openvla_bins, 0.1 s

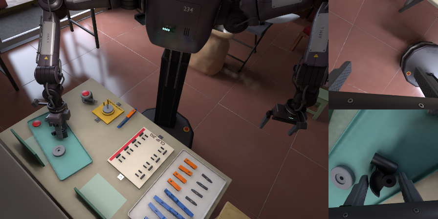R -465 99 1001, -10 81 58, -6 -59 81, 52. L 467 81 916, -11 63 77, -97 -24 6, 110. Base. Camera 908, 10 -63 -77

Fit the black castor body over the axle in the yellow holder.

128 128 128 128 128 128 72 128 128 128 128 128 128 255 128 128 128
